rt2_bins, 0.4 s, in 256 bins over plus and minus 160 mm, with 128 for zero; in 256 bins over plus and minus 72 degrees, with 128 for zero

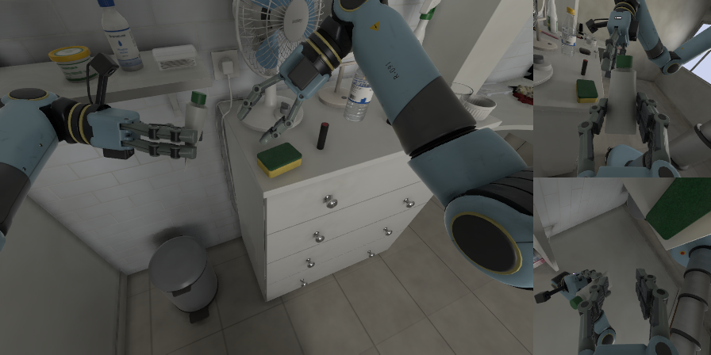R 484 -139 1101, 10 69 -72, -58 -55 -60, 46. L 480 -30 1103, -33 -92 -20, -90 25 36, 45. Head -21 46. Camera 146 -29 1334, 65 -25 -72, -37 -93 0

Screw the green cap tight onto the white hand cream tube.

0 128 129 128 104 79 191 143 125 129 136 116 139 132 166 128 128
